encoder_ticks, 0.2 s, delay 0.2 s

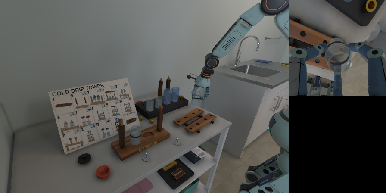R joints -11 33 111 -19 20 130, 502 78 140, 21 -5 -98, -19 -98 1, 51, tips 0 -33 146, 29 16 146, -30 17 146. Torso joints 308. Base. Camera 117 1010 568, 61 -67 -42, -73 -68 3
1920,2429,3313,1828,2271,3523,51,0,-33,146,29,16,146,-30,17,146,308,0,0,2048

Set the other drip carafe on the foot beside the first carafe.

1787,2441,3300,1799,2294,3615,36,0,-19,142,13,8,140,-13,7,140,308,0,0,2048
